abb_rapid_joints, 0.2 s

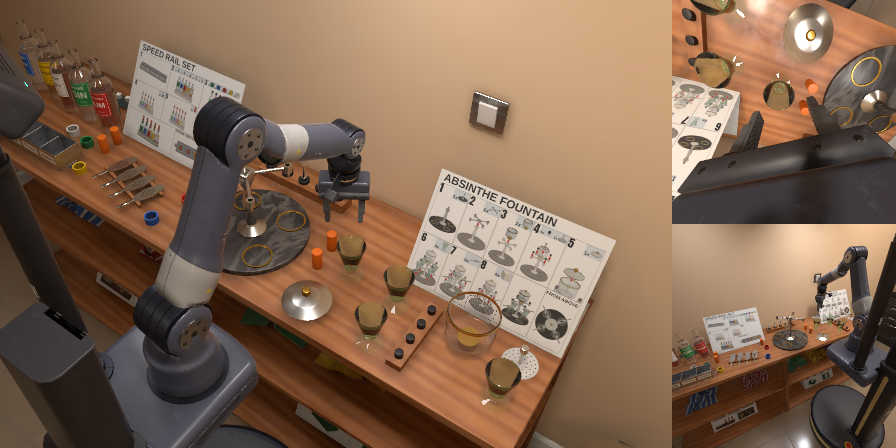R joints 7 35 81 0 63 -39, 532 -54 226, 1 0 -100, -54 84 0, 65. Torso joints 539. Base. Camera -369 -670 1290, 58 41 -71, 58 -82 0
MoveAbsJ [6.7,35.3,81.5,0.2,62.7,-39.4], vmax, fine, tool0;
g_MoveTo 64.5;
Set_torso [539.0];
Set_base [0.0,0.0,0.0];

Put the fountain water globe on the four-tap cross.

MoveAbsJ [13.6,38.0,79.2,-0.4,62.6,-52.0], vmax, fine, tool0;
g_MoveTo 67.8;
Set_base [-0.1,0.0,0.0];
